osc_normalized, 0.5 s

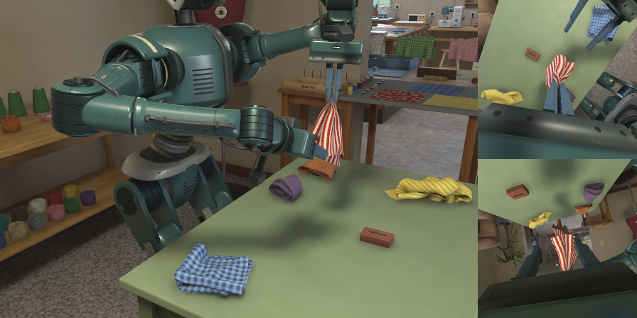R 464 -151 1039, 6 88 -46, -100 6 -1, 63. L 464 -29 1129, 1 -14 -99, -95 -31 3, 4. Base. Camera 849 -977 1362, -52 78 -35, 83 55 -2

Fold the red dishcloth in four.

[0.021, 0.014, 0.041, 0.154, 0.001, 0.060, -0.21, 0.007, -0.009, 0.020, -0.031, -0.035, -0.388, 1.00, 0.000, 0.000, 0.000]
